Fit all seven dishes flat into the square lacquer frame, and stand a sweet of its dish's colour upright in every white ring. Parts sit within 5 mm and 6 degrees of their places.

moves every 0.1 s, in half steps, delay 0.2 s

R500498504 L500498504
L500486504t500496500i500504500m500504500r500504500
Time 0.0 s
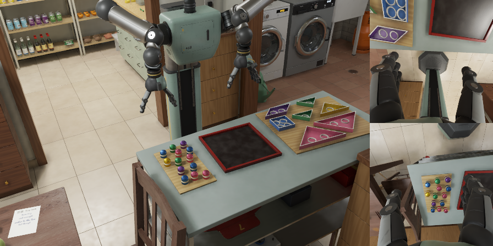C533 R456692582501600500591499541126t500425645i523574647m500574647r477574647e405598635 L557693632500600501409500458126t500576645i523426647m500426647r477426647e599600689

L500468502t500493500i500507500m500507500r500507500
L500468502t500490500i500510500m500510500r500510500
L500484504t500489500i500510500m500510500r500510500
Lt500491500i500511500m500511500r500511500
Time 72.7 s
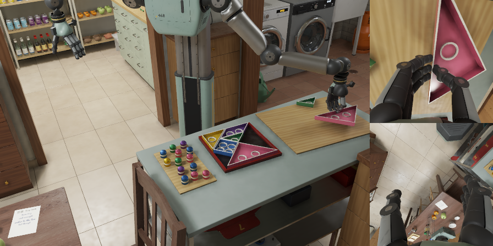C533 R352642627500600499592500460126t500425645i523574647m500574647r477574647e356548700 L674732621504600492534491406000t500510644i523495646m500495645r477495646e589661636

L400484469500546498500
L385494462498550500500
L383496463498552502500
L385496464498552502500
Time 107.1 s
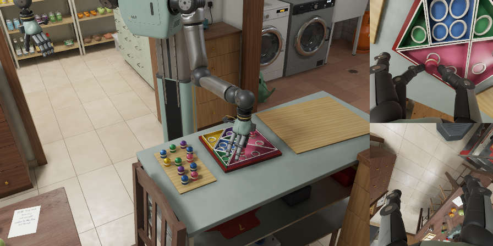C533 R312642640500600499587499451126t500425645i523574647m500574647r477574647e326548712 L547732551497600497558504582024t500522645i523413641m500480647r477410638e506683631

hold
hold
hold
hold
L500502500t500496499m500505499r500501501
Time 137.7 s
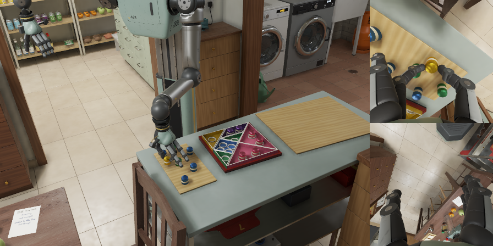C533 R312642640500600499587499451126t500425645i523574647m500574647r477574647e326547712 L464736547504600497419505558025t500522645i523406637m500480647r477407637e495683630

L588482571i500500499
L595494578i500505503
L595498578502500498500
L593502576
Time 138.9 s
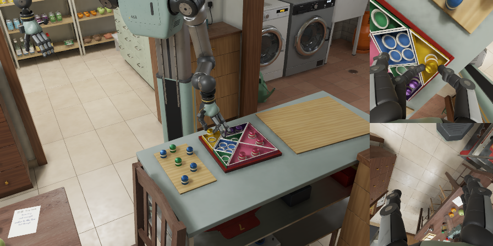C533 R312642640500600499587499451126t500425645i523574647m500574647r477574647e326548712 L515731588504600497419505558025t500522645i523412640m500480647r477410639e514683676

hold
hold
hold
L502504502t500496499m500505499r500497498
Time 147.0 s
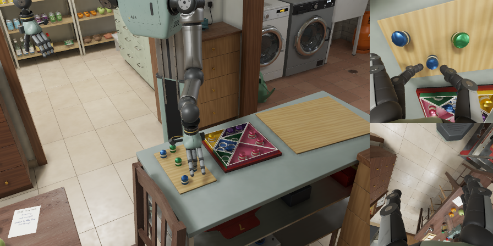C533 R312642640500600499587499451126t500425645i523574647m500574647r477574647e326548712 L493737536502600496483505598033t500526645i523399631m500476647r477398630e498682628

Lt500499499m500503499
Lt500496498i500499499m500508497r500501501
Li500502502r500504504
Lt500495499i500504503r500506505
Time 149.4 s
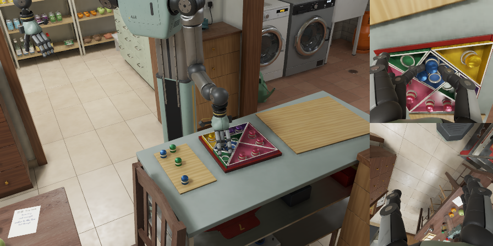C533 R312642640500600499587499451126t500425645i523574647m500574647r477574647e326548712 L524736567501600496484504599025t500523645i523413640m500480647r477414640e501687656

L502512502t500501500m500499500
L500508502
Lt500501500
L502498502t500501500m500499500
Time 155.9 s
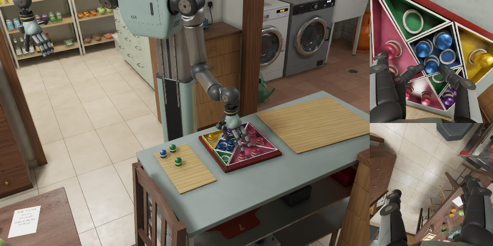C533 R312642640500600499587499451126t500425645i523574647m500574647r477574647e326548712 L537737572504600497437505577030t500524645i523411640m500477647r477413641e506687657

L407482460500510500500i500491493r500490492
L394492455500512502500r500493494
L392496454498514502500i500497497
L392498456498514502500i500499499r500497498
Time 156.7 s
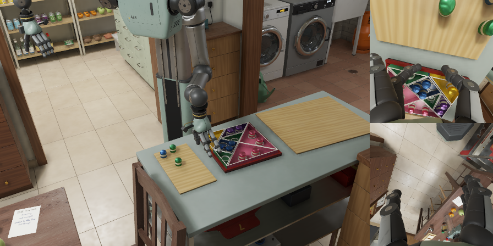C533 R312642640500600499587499451126t500425645i523574647m500574647r477574647e326548712 L500731556504600497449505586042t500531645i523400632m500471646r477397629e508686645

L422510468500510502500i500499499
L456516483500506502500
L481512494
hold
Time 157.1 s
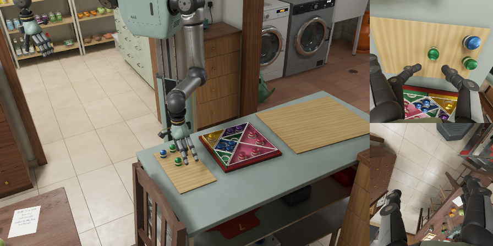C533 R312642640500600499587499451126t500425645i523574647m500574647r477574647e326548712 L479732547503600497457504590042t500531645i523397629m500471646r477397629e501684634

hold
hold
L502514500500502500500t500497499m500501500
L502528500t500494499m500505500
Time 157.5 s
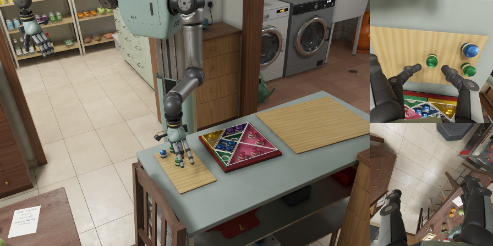C533 R312642640500600499587499451126t500425645i523574647m500574647r477574647e326548712 L476734546502600496458504591042t500531645i523398629m500471646r477397629e499684633

L502528502t500494500
L502522502t500495500m500505500
L502512502t500495500m500505500
Lt500495500m500505500
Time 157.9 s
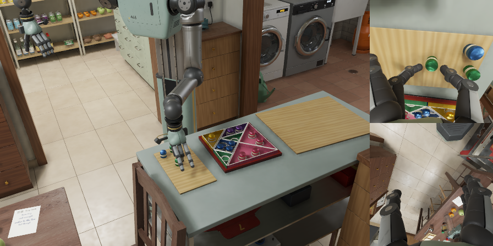C533 R312642640500600499587499451126t500425645i523574647m500574647r477574647e326548712 L476738546502600496459504591034t500527645i523398629m500475646r477397629e497684634

Lt500495500m500505500
Lt500499499m500502499
Lt500497499i500503503m500507498r500503502
Li500506505r500505504
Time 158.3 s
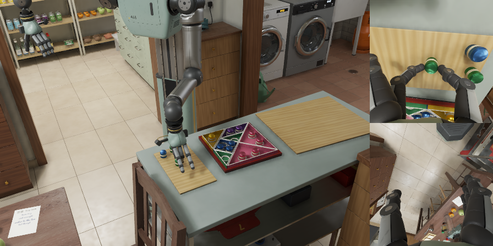C533 R312642640500600499587499451126t500425645i523574647m500574647r477574647e326548712 L476740546502600496459504591027t500522645i523398629m500478647r477397629e496684634

L502496502t500495499i500506505m500507498r500506505
L502480502i500505504r500506505
L506464501i500505504r500506505
L528448503i500505504r500506504
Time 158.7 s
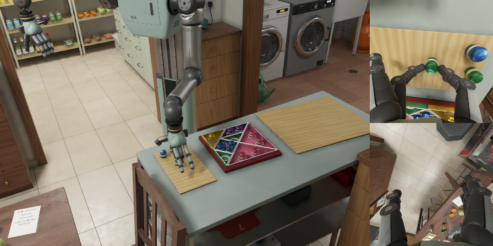C533 R312642640500600499587499451126t500425645i523574647m500574647r477574647e326548712 L476739546503600496459504591025t500523645i523403634m500480646r477402633e497684634

L559440506
L588458510i500501500
L612480512i500499499r500504502
L620496513
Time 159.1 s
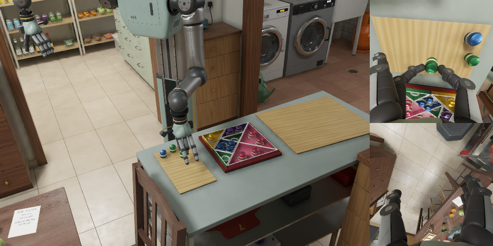C533 R312642640500600499587499451126t500425645i523574647m500574647r477574647e326548712 L485728547502600496459505591025t500522645i523408638m500480646r477409638e502684634

L622500511i500503502r500503502
L620502511
L614506512500500498500
L592520512
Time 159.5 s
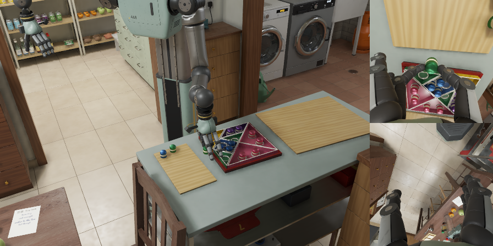C533 R312642640500600499587499451126t500425645i523574647m500574647r477574647e326548712 L511727549502600496459504591025t500522645i523408638m500480646r477413640e506685639

L559532508
L531536505
L508530501
L498518502
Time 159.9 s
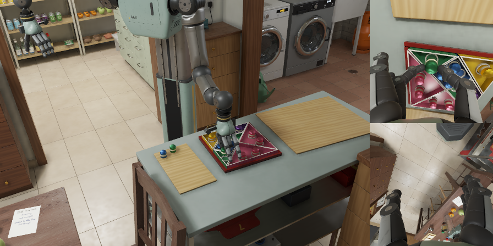C533 R312642640500600499587499451126t500425645i523574647m500574647r477574647e326548712 L528732551502600496459504591025t500522645i523411639m500480646r477413641e507685639

hold
L500500502
hold
Lt500497499m500505499
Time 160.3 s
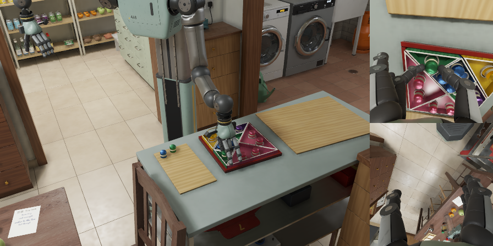C533 R312642640500600499587499451126t500425645i523574647m500574647r477574647e326548712 L528736551503600496459505591025t500522645i523411639m500480646r477413641e506685640

L502506500t500499500m500502500
L504512500t500501500m500499500
L502512502
L502508502t500501500m500499500
Lt500501500
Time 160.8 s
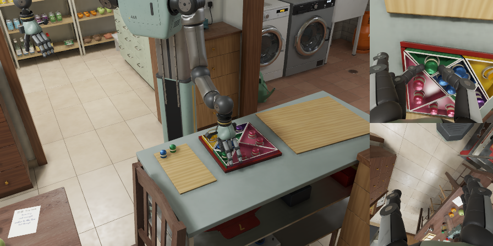C533 R312642640500600499587499451126t500425645i523574647m500574647r477574647e326548712 L529737551503600496459505591027t500523645i523411639m500479647r477413641e505685640

L500496502t500503500m500497500
L500482502t500508500i500496497m500494500r500495497
L496468502t500507500i500491494r500490493
L471464511t500504500i500490492r500488491
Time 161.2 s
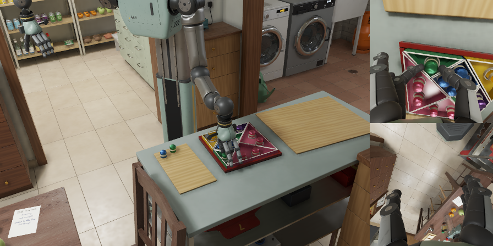C533 R312642640500600499587499451126t500425645i523574647m500574647r477574647e326548712 L529738551503600496459505591030t500524645i523411639m500477647r477413641e505685640

L438468523i500491493r500490492
L411480534r500493495
L398490538i500497497r500496497
L396496538i500499499
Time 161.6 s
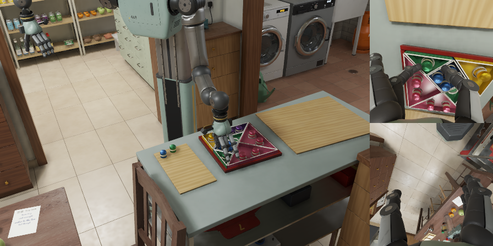C533 R312642640500600499587500451126t500425645i523574647m500574647r477574647e326548712 L522732553503600496459505591041t500530645i523401632m500472647r477402633e507686643

L394498538i500499499
L393500536
L395500536
L397500536
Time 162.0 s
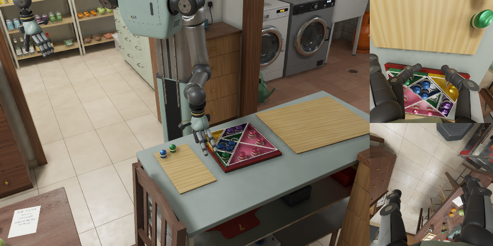C533 R312642640500600499587499451126t500425645i523574647m500574647r477574647e326548712 L498731561503600496459505591041t500530645i523398630m500472647r477398630e508686650

L403504535500498502500
L426512526
L457516515
L481510506
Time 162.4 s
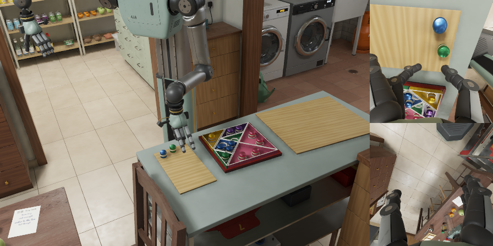C533 R312642640500600499587499451126t500425645i523574647m500574647r477574647e326548712 L475731569504600496458505591041t500530645i523398629m500472647r477398630e510686651

hold
L502500502
hold
hold
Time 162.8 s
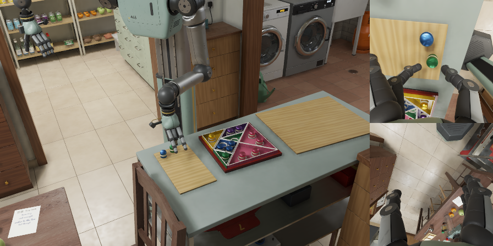C533 R312642640500600499587499451126t500425645i523574647m500574647r477574647e326548712 L469734571503600496458505591041t500530645i523398629m500472647r477398630e508686651

hold
L504514502500502500500t500496500m500504500
L504528502t500494500m500506500
L504528502
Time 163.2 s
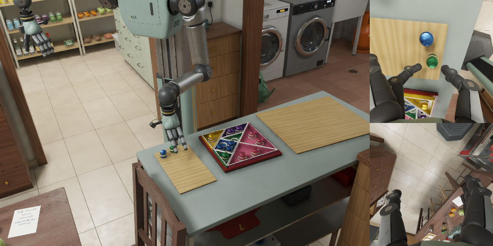C533 R312642640500600499587499451126t500425645i523574647m500574647r477574647e326548712 L469734571503600496458505591041t500530645i523398629m500472647r477398630e508686651

L502522502t500494500m500506500
L502512502t500494500m500506500
L502502502500500500500t500494500m500506500
Lt500498499m500503499
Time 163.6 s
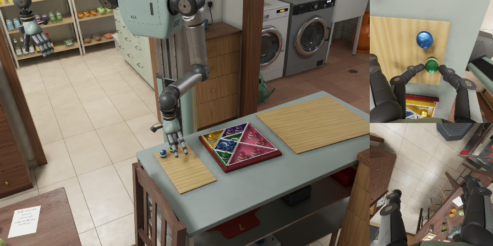C533 R312642640500600499587499451126t500425645i523574647m500574647r477574647e326548712 L469740571503600496459505591028t500524645i523398629m500478647r477398630e506687653

L502500500t500496498i500504503m500508497r500503502
Li500506505r500506505
Lt500494498i500506505m500509497r500506505
L502496500i500506505m500508498r500506505
L502482502i500506505r500506505
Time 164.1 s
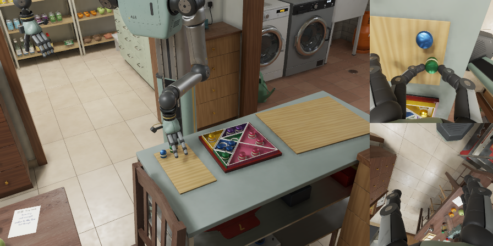C533 R312642640500600499587499451126t500425645i523574647m500574647r477574647e326548712 L470740571503600496459505591025t500522645i523401632m500480647r477401632e506687653

L506464501i500506504r500506504
L527448505500490500500i500504502r500503502
L551440510500476500500e543492491
L580456515500460502500i500503502r500502501e547490507
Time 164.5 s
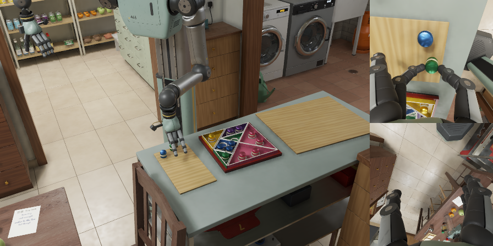C533 R312642640500600499587499451126t500425645i523574647m500574647r477574647e326548712 L470736571503600496459505591025t500522645i523407637m500480647r477407637e508687652

L603480519502448502500e541492526
L613496522502442500500
L615500521500442498500i500502501r500503501
L613500522500442498500
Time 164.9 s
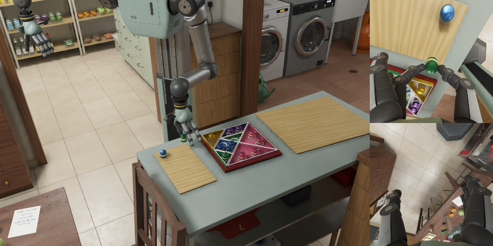C533 R312642640500600499587499451126t500425645i523574647m500574647r477574647e326547712 L486727574503600497435504576025t500522645i523411640m500480647r477411639e517685655

L615500521500442500500
L615500521500442500500
L615502521500442498500
L615502521502442498500
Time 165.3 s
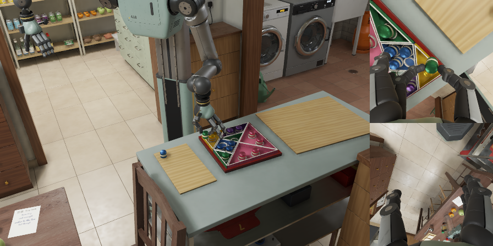C533 R312642640500600499587499451126t500425645i523574647m500574647r477574647e326548712 L511727578504600499409504540025t500522645i523413641m500480647r477414640e522683663

L609506522502444500500
L582520517500456500500
L551534510500472498500
L523536504500488498500
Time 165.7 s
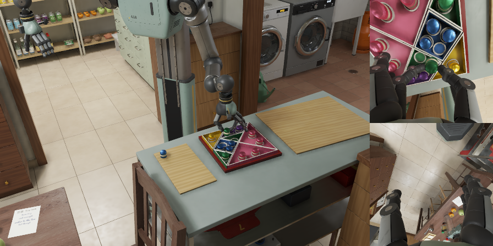C533 R312642640500600499587499451126t500425645i523574647m500574647r477574647e326548712 L536728583504600501400504497025t500522645i523413641m500480647r477414640e523683665

L506532501
L500518502
hold
hold
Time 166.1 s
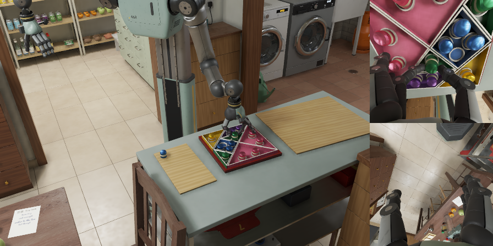C533 R312642640500600499587499451126t500425645i523574647m500574647r477574647e326548711 L543735584504600501401504484025t500522645i523413641m500480647r477414640e517685664

hold
L502506502t500496499m500506498
L502512504t500499500m500502500
L502512504t500501500m500499500
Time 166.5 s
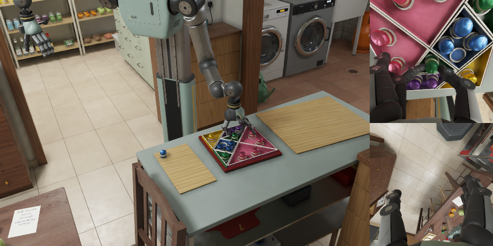C533 R312642640500600499587499451126t500425645i523574647m500574647r477574647e326548712 L542736584504600501401504484025t500522645i523413641m500480647r477414640e517685664

L502510502
Lt500501500m500499500
L500498502t500501500
L502480502t500503500m500497500
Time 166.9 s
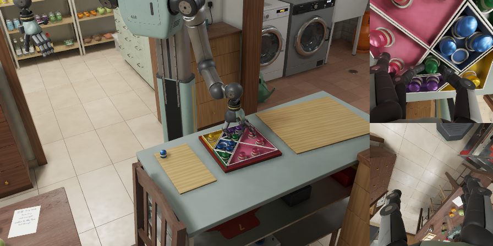C533 R312642640500600499587499451126t500425645i523574647m500574647r477574647e326548712 L543738584504600501401504484028t500523645i523413641m500478647r477414640e514685663

L496464498t500507500i500495497m500493500r500495497
L458462489500504500500i500490493r500490494
L415472477500506500500t500504500i500488492r500488492
L388484470500510500500i500490492m500499499r500490493
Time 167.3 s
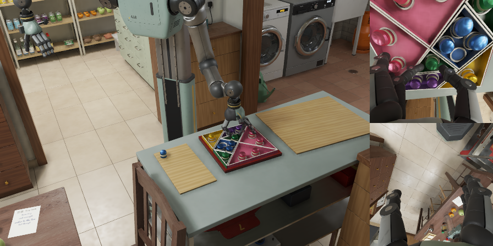C533 R312642640500600499587499451126t500425645i523574647m500574647r477574647e326548712 L542734584504600501401505484033t500526645i523412640m500475647r477413640e518684664

L382494467500510500500i500493495r500494495
L375496466500510502500r500496497
L378496467498512502500r500498498
L378498467498512502500i500496496
